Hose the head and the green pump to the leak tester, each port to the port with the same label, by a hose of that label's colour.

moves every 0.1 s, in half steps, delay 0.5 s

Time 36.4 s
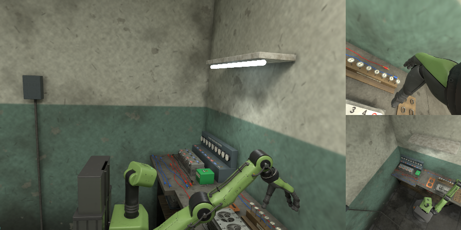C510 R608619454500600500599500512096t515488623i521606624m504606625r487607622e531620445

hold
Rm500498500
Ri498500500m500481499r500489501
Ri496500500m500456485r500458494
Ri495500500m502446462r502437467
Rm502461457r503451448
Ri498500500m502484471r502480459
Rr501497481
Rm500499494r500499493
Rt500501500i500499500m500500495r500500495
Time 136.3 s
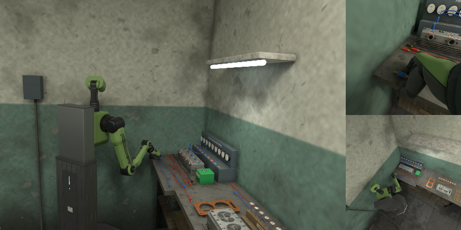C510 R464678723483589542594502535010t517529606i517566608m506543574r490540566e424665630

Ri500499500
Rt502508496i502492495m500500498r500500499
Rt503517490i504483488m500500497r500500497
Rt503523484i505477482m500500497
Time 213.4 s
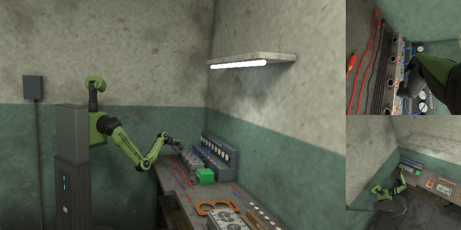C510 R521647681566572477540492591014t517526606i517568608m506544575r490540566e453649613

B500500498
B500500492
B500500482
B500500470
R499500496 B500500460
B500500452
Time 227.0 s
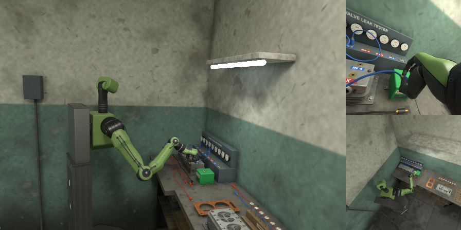C510 R544644626534593516594469486001t516535606i520556609m506546562r490544555e460649579

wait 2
B500500503
B503500514
B506500533
R500500506 B510500550
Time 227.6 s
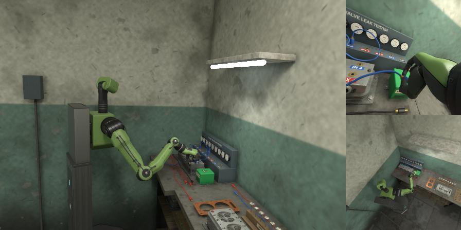C510 R544644626534593516594468486001t516535606i520556609m506546562r490544555e460649579

B511501556
B510500550
B506500534
hold
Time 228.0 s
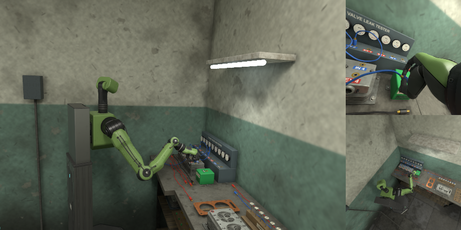C510 R544644633533593517594468489001t516535606i520556609m506546562r490544555e462649583

R500498494
hold
hold
R499500503
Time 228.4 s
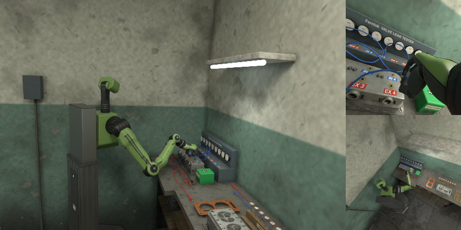C510 R544644660530593521595469503001t516535606i520556609m506546562r490544555e469649599

hold
hold
R500494517515504500500
R505488539532508500500
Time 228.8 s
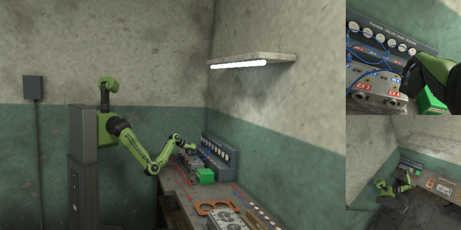C510 R544644660530593521595468503001t516535606i520556609m506546562r490544555e469649599

R507492562549512504500
R511500577559514509500
R518510583565516513500t504514493i501485490m500499501r500499501
R526514582567518517500t504516491i502483488
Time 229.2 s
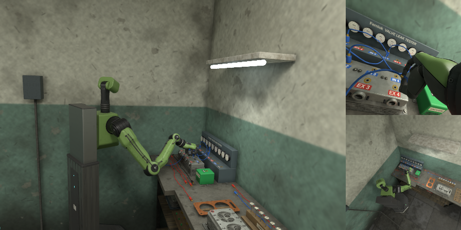C510 R544644661530592524595468501001t516535606i520556609m506546562r490544555e469649599

R535508572566518515500t505519489i503481486
R539500560565516511500t505521487i504479484
R530512538548510507500t504524485i506477482
R516528518526504505500t504526483i506475480
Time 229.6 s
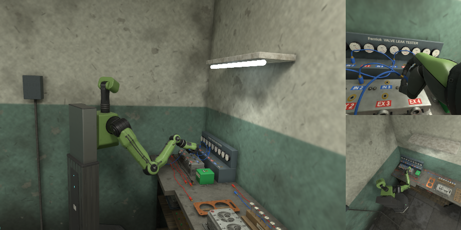C510 R547643677529578555596478481001t516535606i520556609m506545562r490543555e467651607

R506528504510502503500t504524484i506476481
Rt504520488i505479485m500501499r500501499
Rt504516491i504483489m500501498r500501498
R500500500t503513494i503486492r500501499
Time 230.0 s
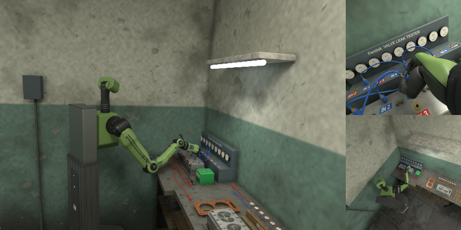C510 R553644690531552580594498465001t517535606i518556609m506545563r490543556e466651614

Rm500499500
Ri503486491m500500501r500500501
hold
hold
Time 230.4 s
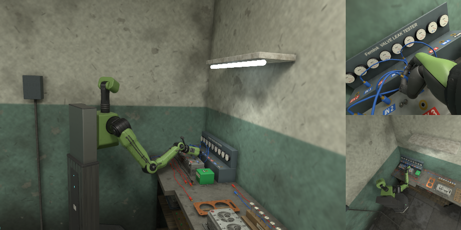C510 R554647691531549582594500465001t516535606i518556609m506546562r490544555e465652614

hold
R502504499509500496500
R504508499517500493500
R506512498519500493500
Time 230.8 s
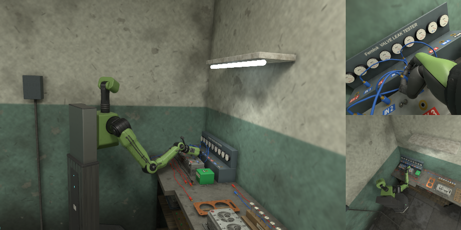C510 R554647691531549582594500465002t516534606i519557609m506545562r490544555e465652614

R506508498517498493500
R502508499
R500508500504500499500
R500506500
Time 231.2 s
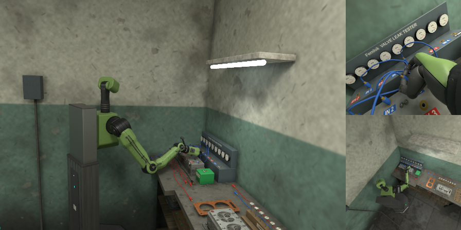C510 R555648691532543584594500465002t516534606i519557609m506546562r490544555e464652613

R500506500
hold
Rt503515492i503485490
Rt503517490i503482488
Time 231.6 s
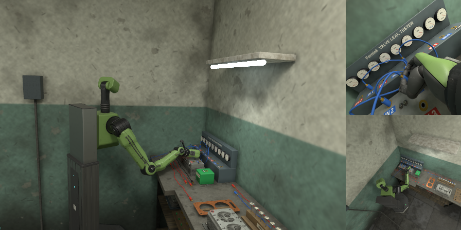C510 R555649691532536588594500466002t516534606i519557609m506546562r490544555e463653611

Rt503520489i504480486
Rt504522487i505478484
R499504498t504524484i505476481
Rt505526482i506475479
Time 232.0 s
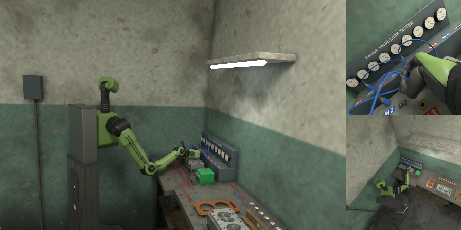C510 R555650691532536588594500466002t516534606i519557609m506546562r490544555e463653611

hold
hold
hold
hold
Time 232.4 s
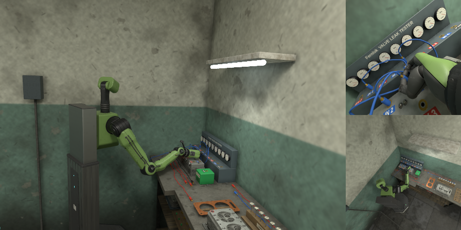C510 R555649691532536588594500466001t516535606i519556609m506546562r490544555e463653611

hold
hold
hold
R497504499
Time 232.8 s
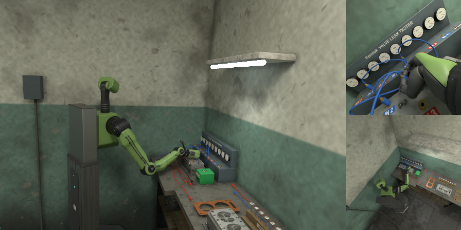C510 R555650691532535588594500466001t516535606i519557609m506546562r490544555e462654611

R493504498
R492504497
R492504497500500500500
R492504497
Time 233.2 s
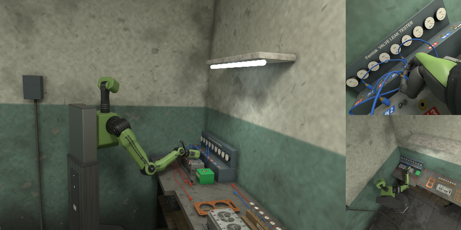C510 R555650691532536588594500466001t516535606i519557609m506546562r490544555e462654611

R490504497
R490502497
R492502497498500501500t505524484i506475481
R498502494i506475480
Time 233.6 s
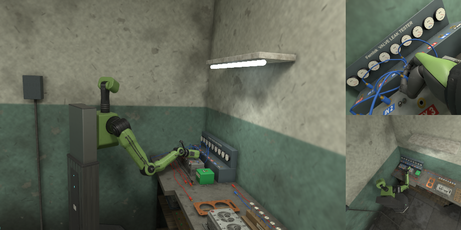C510 R554650690532535588594500466001t516535606i519557609m506546562r490544555e462654610

R502504493496502501500t506525483i506474479
R505504491494502502500
R508504493494502502500
hold
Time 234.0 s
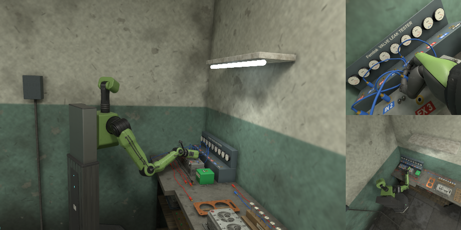C510 R552650690531536588594500466001t515535606i519557609m506546562r490544555e461655609

hold
hold
hold
hold
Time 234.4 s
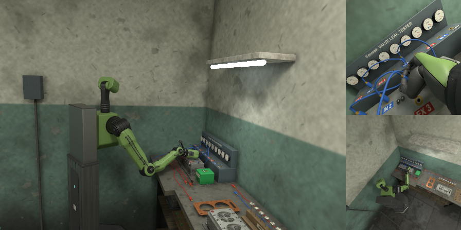C510 R553650689532538587594500466001t517535606i519557609m506546562r490544555e462654609

hold
hold
hold
hold
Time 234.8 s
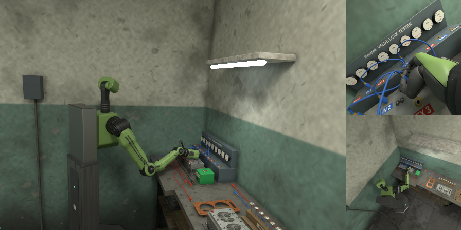C510 R554650689532538587594500465001t518535606i519557609m506546562r490544555e462654609

hold
hold
R501506497
R501508497
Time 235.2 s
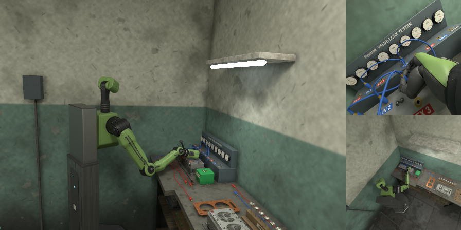C510 R554650689532538587594500465001t518535606i519557609m506546562r490544555e462654609

hold
hold
hold
R499508496
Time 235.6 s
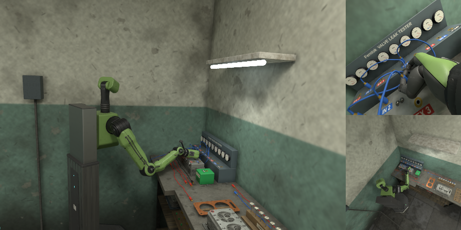C510 R554650689532538587594500465001t518535606i519557609m506546562r490544555e462654609

hold
hold
R501510497493502505500
R499510498485502506500
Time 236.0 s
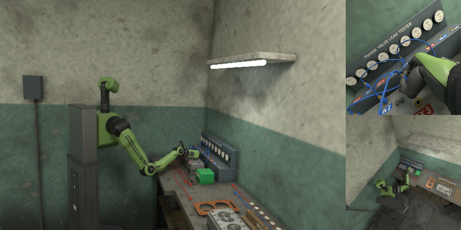C510 R554650689532538587594499465001t518535606i519557609m506546562r490544555e462654609

R499512496483498500500
R498516494488494492500
R498516494495498498500
R499518498502504510500
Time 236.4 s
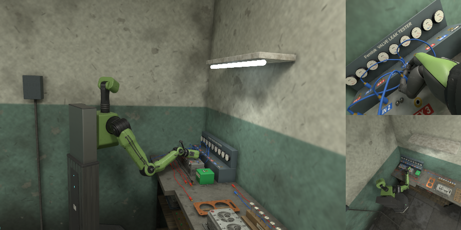C510 R554650689532539586594500465001t518535606i519557609m506546562r490544555e462654609

hold
R499516496496500501500
R498516494495498498500
hold
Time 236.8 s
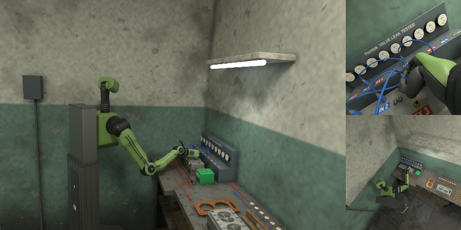C510 R553650689532544584594495467001t519535606i519557609m506546562r490544555e462654609

hold
hold
R499516492497498497500
hold
